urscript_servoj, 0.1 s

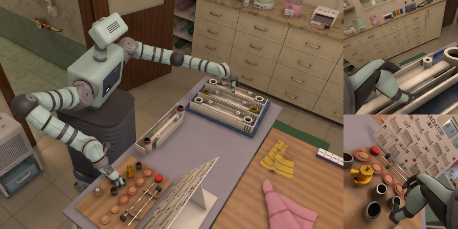R joints 46 128 -65 129 67 -31 79, 393 -481 903, 1 0 -100, 95 -30 0, 28, tips 13 11 91, 13 68 91, 5 36 62. L joints 75 42 -36 47 54 -93 132, 748 381 889, 41 -17 -90, -17 -98 11, 57, tips 13 -3 105, 18 -72 105, 3 -73 105. Torso joints 183. Base. Camera 821 -1034 1968, -23 68 -69, 93 36 4
servoj([0.8000, 2.2418, -1.1269, 2.2493, 1.1671, -0.5337, 1.3747]) # right
rq_move(166) # right
set_thumb([0.013, 0.011, 0.091]) # right
set_index([0.013, 0.068, 0.091]) # right
set_middle([0.005, 0.036, 0.062]) # right
servoj([1.3162, 0.7249, -0.6280, 0.8164, 0.9473, -1.6148, 2.3007]) # left
rq_move(74) # left
set_thumb([0.013, -0.003, 0.105]) # left
set_index([0.018, -0.072, 0.105]) # left
set_middle([0.003, -0.073, 0.105]) # left
set_torso([0.183])
set_base([0.000, 0.000, 0.0000])

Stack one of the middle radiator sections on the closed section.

servoj([0.7825, 2.2273, -1.1504, 2.2025, 1.1511, -0.5151, 1.3768]) # right
servoj([1.3167, 0.7247, -0.6281, 0.8111, 0.9474, -1.6100, 2.2968]) # left
rq_move(122) # left
set_thumb([0.016, -0.050, 0.092]) # left
set_index([0.017, -0.043, 0.099]) # left
set_middle([0.003, -0.056, 0.102]) # left
set_base([0.000, 0.000, 0.0006])
